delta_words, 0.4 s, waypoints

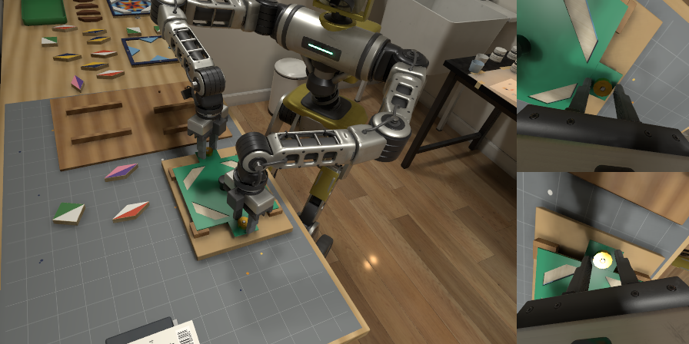R -59 668 758, 0 100 0, 51 0 86, 39. L 46 668 525, 0 100 0, 64 0 -76, 38. Base. Camera 725, 8 69 71, 99 -12 0

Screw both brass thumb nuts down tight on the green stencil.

R left 1 ccw 56 close 1 L right 0 ccw 56 B500500500
